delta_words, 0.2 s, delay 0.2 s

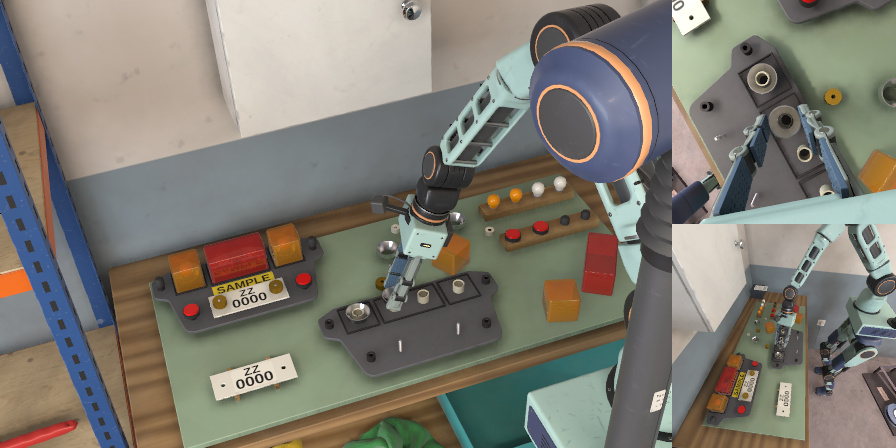R 17 1106 1120, -34 94 -1, -4 -1 100, 42. Base. Camera 1187, -5 64 76, 100 8 0

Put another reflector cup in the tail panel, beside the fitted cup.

R down 18 away 1 close 2 B500500500
